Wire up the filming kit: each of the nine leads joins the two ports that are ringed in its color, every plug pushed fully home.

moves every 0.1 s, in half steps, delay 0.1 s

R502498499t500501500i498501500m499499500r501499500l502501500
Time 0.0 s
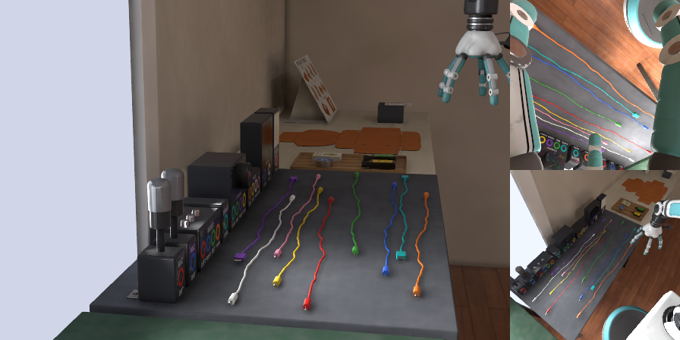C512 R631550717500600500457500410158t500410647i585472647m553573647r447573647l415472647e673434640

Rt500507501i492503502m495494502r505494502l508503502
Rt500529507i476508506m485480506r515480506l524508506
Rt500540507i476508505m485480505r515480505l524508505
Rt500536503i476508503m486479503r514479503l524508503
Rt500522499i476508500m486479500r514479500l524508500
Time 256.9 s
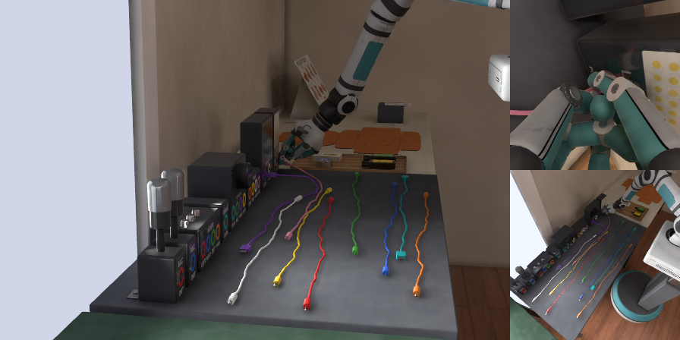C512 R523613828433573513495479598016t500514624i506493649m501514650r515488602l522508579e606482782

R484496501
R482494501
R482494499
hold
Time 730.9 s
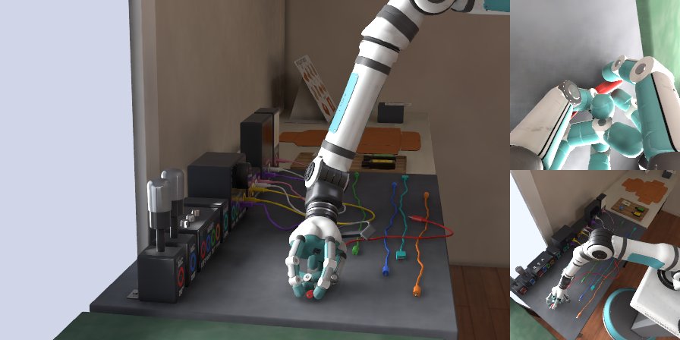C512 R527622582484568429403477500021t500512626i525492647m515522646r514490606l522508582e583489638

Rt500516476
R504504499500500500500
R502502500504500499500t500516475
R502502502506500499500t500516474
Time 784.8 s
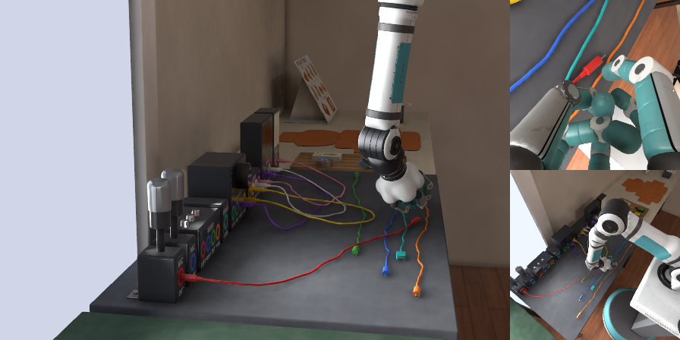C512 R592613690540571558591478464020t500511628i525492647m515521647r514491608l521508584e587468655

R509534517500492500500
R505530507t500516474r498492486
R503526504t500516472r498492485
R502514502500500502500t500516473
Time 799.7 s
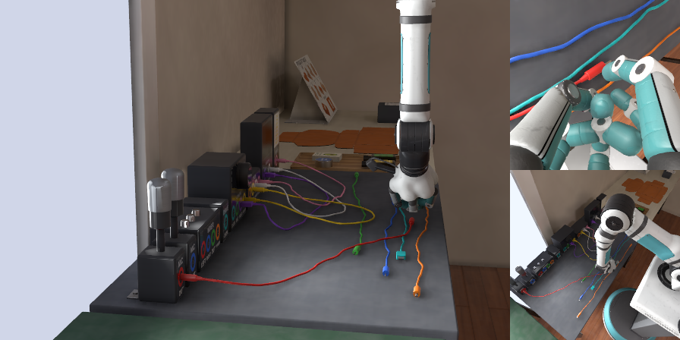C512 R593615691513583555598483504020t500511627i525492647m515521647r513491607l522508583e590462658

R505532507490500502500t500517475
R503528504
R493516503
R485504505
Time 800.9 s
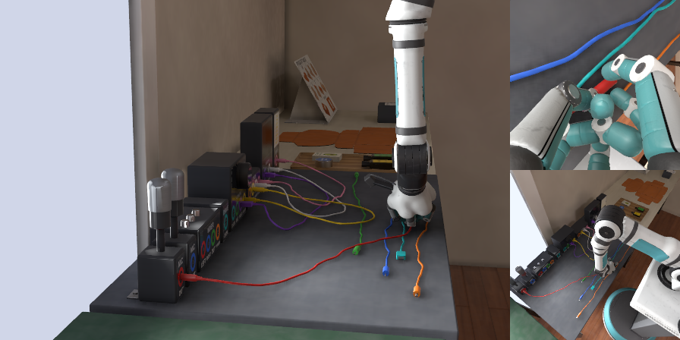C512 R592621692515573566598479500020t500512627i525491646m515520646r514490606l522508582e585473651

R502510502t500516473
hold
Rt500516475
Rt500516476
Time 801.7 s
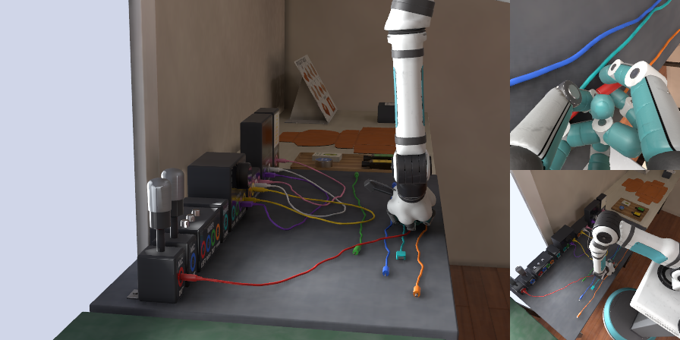C512 R592622692516570570598478499018t500513627i520493648m512518648r514490606l522508582e584477649

Ri489504497m493489497
Rt500515476i485506495m492488496
Ri483507492m491485493
Ri482509490m490483490
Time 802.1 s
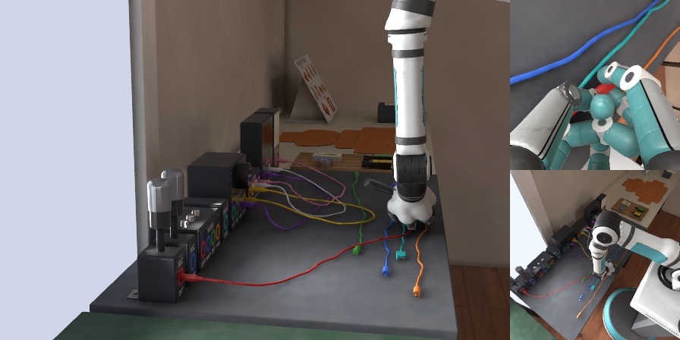C512 R592622692516569570598478499017t500512627i517493649m510516650r514490605l522508582e584477649

Rt500515475i484509490m492483490
hold
hold
R500506500
R500502500
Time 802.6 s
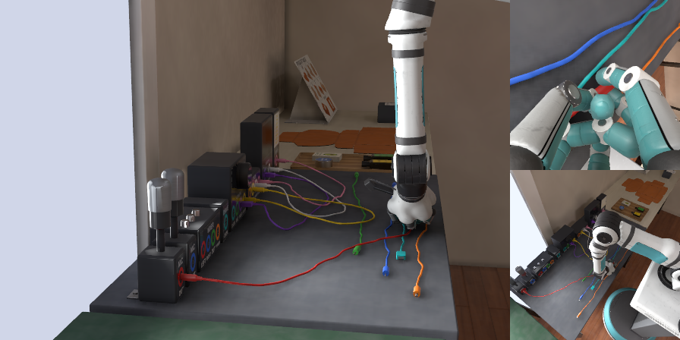C512 R592622693516569571598478499016t500512626i516494648m509516649r514490605l522508582e584477649

R500498500i499502498m500497497
R500494500i500503497m502496497
R502488500i502505497m505495497
R502484502t500515474i502508497m506492496
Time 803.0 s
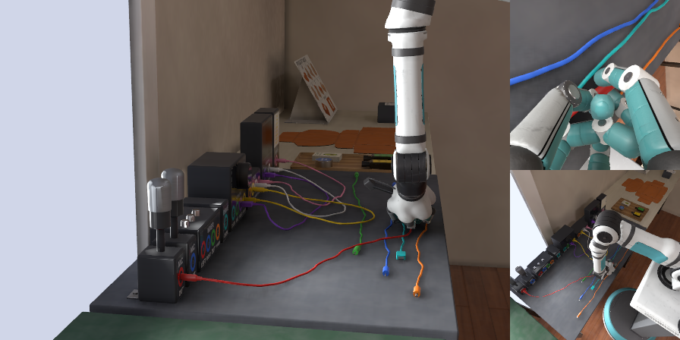C512 R592621692516570570598478499016t500513626i516492646m509516647r514490605l522508582e585475649

R502488502i500510498m505490496
Ri498512498m503488496
R502498502t500516476i494513498m500486496
hold
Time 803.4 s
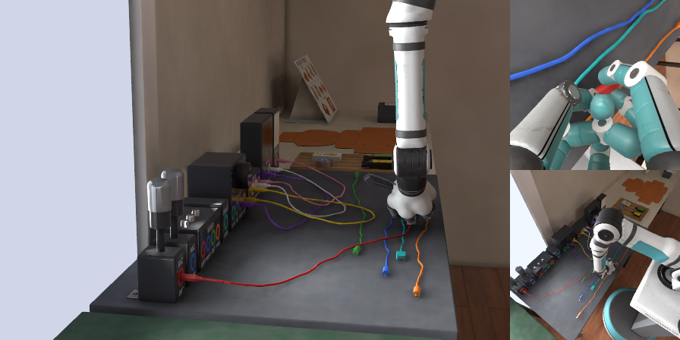C512 R592619692516570570598478499017t500512626i520494647m513515647r514490605l522508581e585473650

R502498502500498500500
R500496502500494500500
R498492502500486500500
R495486505498476500500
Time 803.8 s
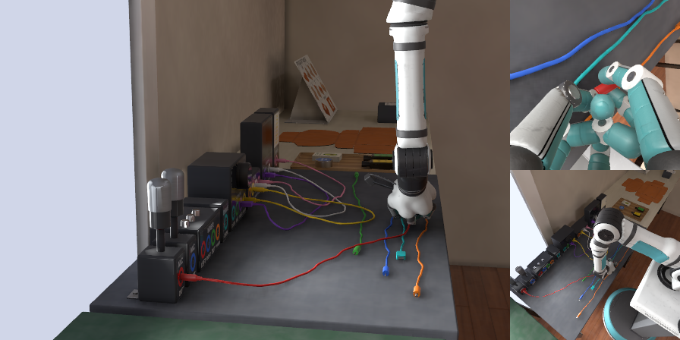C512 R591619693514570570598478503017t500513627i519494649m511515648r514490605l522508581e586473649

R493482505498470500500
R491480506498466500500
R491480506498464500500
R489482504498462500500
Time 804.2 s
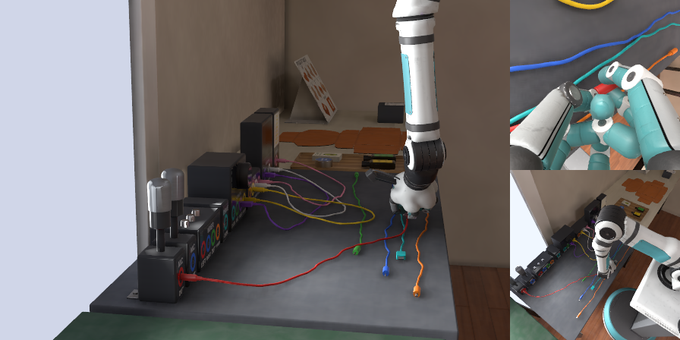C512 R589616693500571571595478522017t500513626i519494649m511515648r514490605l522508581e587469649

R486484503498462500500
R484486501498462500500
R482488501500462500500
R480490500500462500500
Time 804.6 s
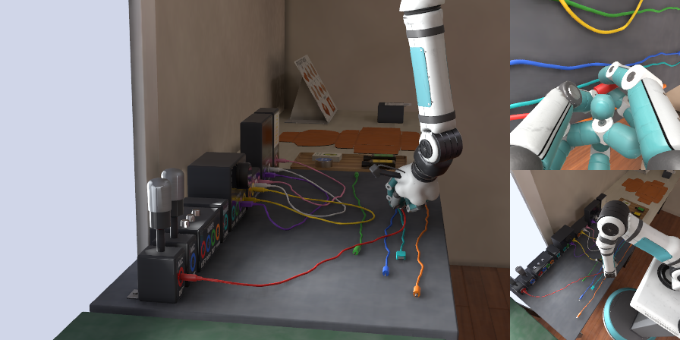C512 R585612694478572566583479551017t500513626i519494649m511515647r514490605l522508581e588465652

R477490498498462500500
R475492499498462500500
R473494497500462500500
R473494497500462500500
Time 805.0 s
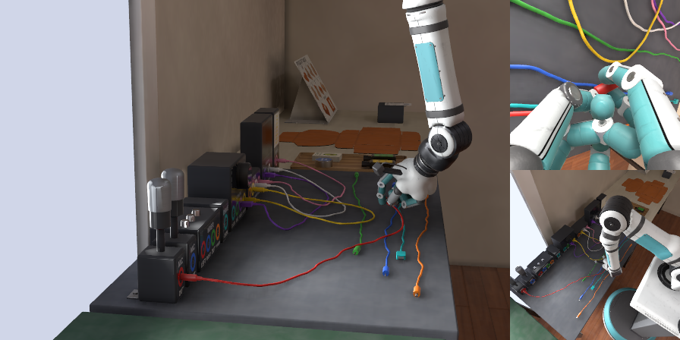C512 R579610693463572558568479570017t500513626i519494649m511515647r514490605l522508581e589464656

R471494495498462500500
R470494493498464500500
R468494490500464500500
R465494486500462500500
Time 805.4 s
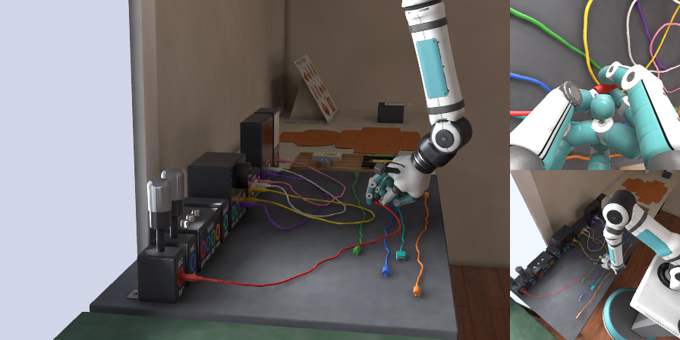C512 R571609691447573544543479588017t500513626i519494649m511515647r514490605l522508581e590463665

R460496483498462500500
R457496478498462500500
R454496470500462500500
R448496463500462500500
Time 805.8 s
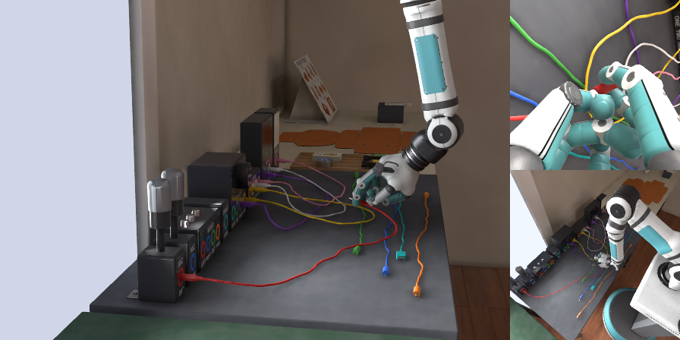C512 R563609686438573529520479596017t500513626i519494649m511515647r515490605l522508581e591462670

R443496456498462500500
R439496448498464500500
R438498440500466498500
R439498436500470498500
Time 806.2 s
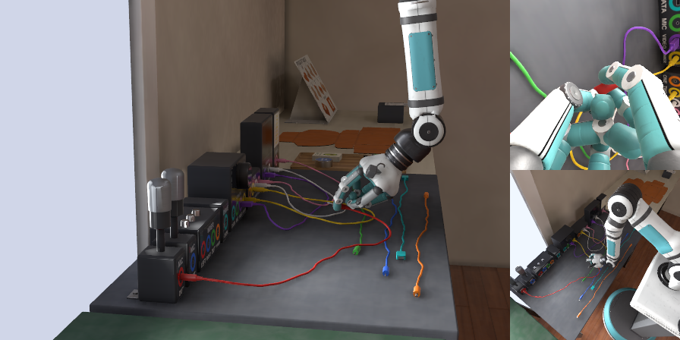C512 R549609674433573509489479597017t500513626i519494649m511515647r515489604l522508581e591461668

R441498436498474498500
R443498435498478498500
R443498433500484498500
R444500431500488498500
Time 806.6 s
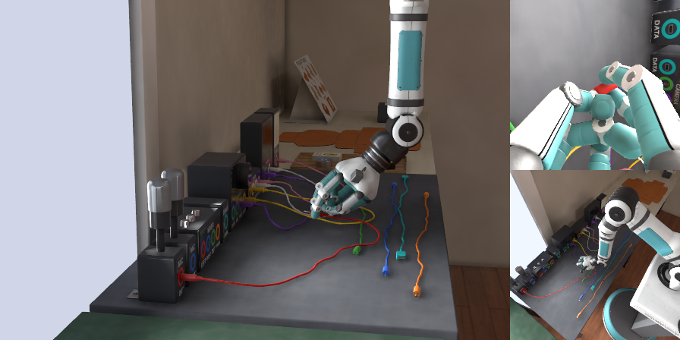C512 R535609660433575496471479594018t500513626i519494649m511515647r515490604l522508581e590461660

R446500431500492498500
R448500430499498496500
R450502428499504496500
R452502428499506496500
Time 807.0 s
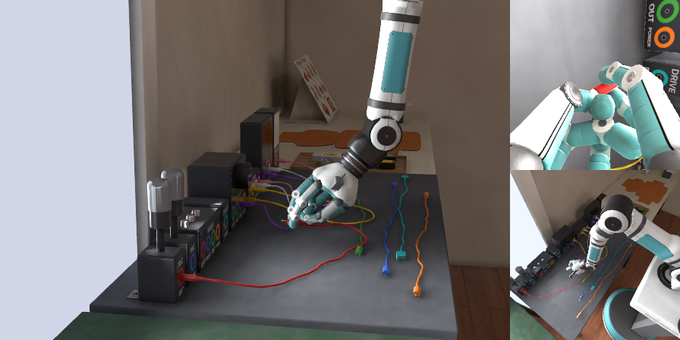C512 R523609644436576494467480592018t500514626i519494649m511515647r515489604l522508581e590464649

R452502430501508496500
R451502436501512496500
R452504440499514494500
R454504450499514494500
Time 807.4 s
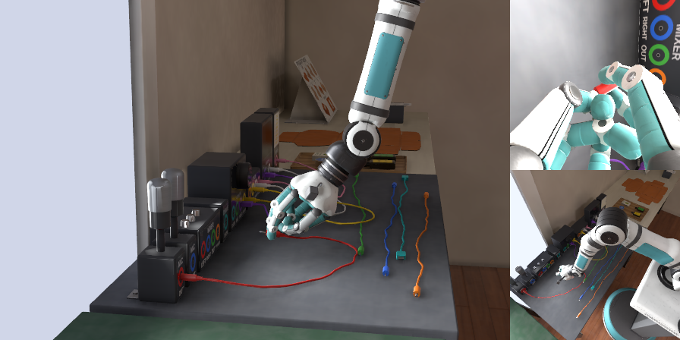C512 R513611631438578498473480594018t500514626i519494649m511515647r515489604l522508581e590467641

R458504459499512496500
R461504467499512496500
R465504474499512496500
R467504478499512496500
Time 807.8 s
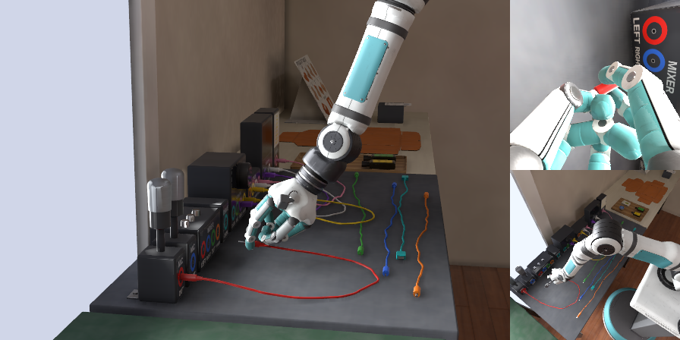C512 R503612621441581504481481596018t500514626i519494649m511515647r515489604l522508581e589473634

R468504480499514496500
R468504482499514496500
R470502483499512496500
R486502490
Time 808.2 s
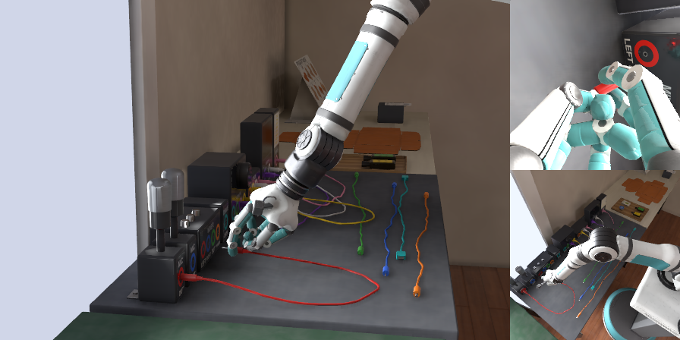C512 R495614616445583510491482598018t500514625i519494649m511515647r515489604l522508580e588481630

hold
hold
hold
hold
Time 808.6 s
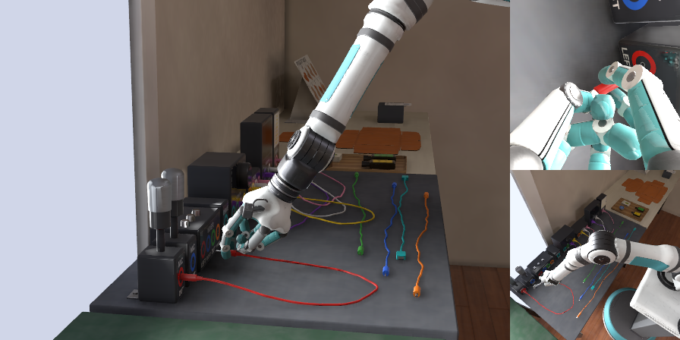C512 R494614615445583511492483598018t500514626i519494649m511515647r515489604l522508580e588482630

R494496503498496500500
R487494507496494499500
R483494507496494499500
R485494507498494498500
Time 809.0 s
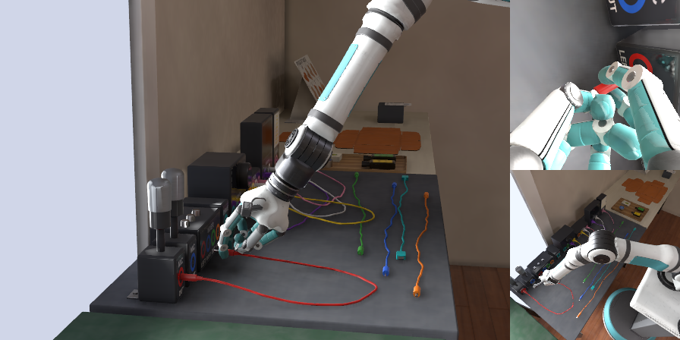C512 R491614615446584508489484598018t500514625i519494649m511515647r515489604l522508580e587482632

R489496506
R491496504
R494498503
R496498503
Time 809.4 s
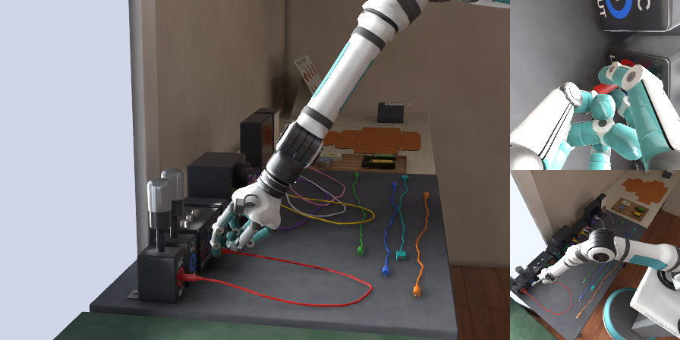C512 R488614616446584506487485598018t500514626i519494649m511515647r515489604l522508580e586484633

R496496501
R498496500
R501498504
R501498506
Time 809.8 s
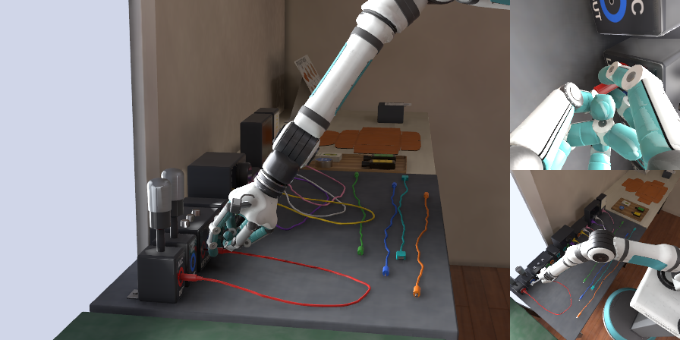C512 R487613616446584506487485598018t500514625i519494649m511515647r515489604l522508580e586484633

R499498504
R496496503
hold
hold
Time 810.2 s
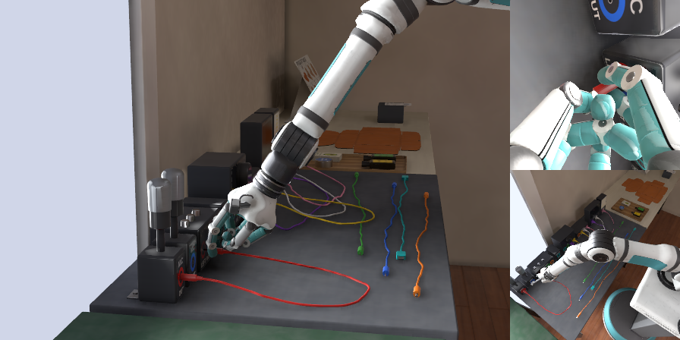C512 R487614616446584506487485598018t500514625i518494649m511515647r515489604l522508580e586485633

R500498502
hold
hold
R496496503
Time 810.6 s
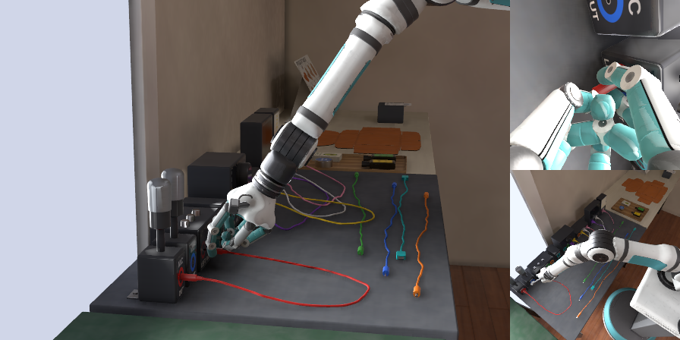C512 R486614616446584506487485598018t500514625i517493648m510515647r515489603l522508580e586485633

R494496503
R494496503
hold
hold
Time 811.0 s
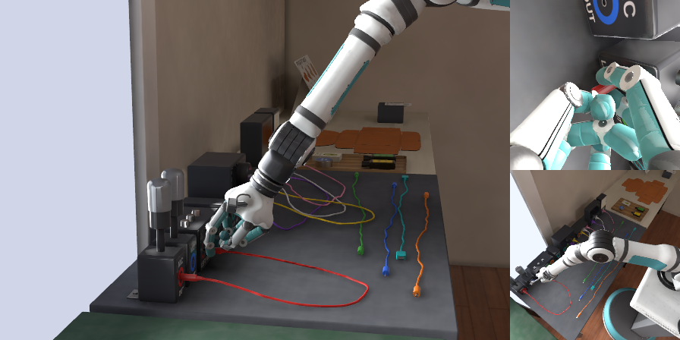C512 R485613616446584506487485598017t500514625i517493648m509514647r515489603l522508580e585486633

hold
Ri510497500m506508499
hold
Rt500513476i510497499m506508499
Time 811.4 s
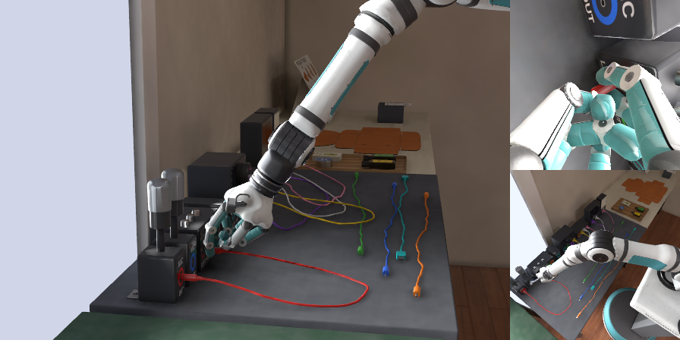C512 R485613616446584506487485598018t500514625i517493648m509515646r515489603l522508580e585486633

Rt500514475i506498500m506508501r497494490
Ri500500501m507509503
Rt500514477i497501501m508509505
Rm507505505
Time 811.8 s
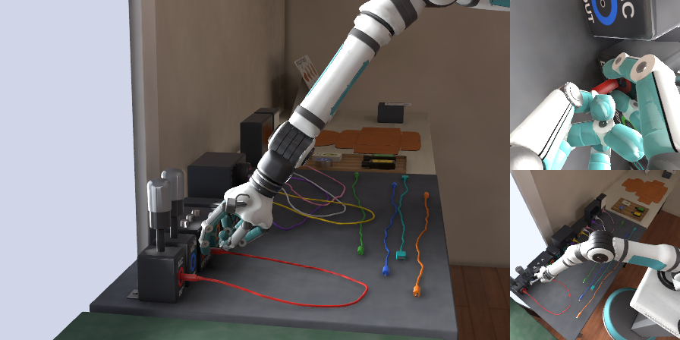C512 R485613616446584506487485598023t500514624i527490648m513522645r515489603l522508579e585486633

Rm505502504
Rm505499504
Rt500513476m505498503
Rm505497500
